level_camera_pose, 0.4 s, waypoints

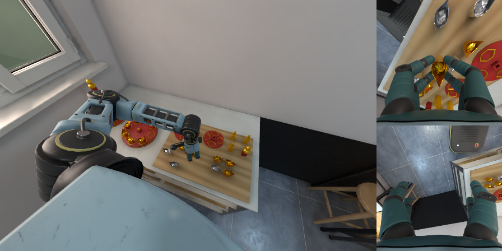R 443 334 -91, 0 100 1, -81 -1 59, 112, tips 19 -66 131, 19 66 131, -19 66 131, -19 -66 131. L 12 580 275, 1 100 0, -32 0 95, 15, tips 19 15 131, 19 -16 131, -19 -15 131, -19 15 131. Base. Head 36 52. Camera 1454, 0 79 62, 100 0 0
R611583227500600501419499559112t500500500i500500500m500500500r500500500 L503645319501600500468500595015t500500500i500500500m500500500r500500500 B500500500 E500500

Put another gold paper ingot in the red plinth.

R611583227500600501419500559112 L468645343501600501428500570013t500499499i500502499m500502499r500498499
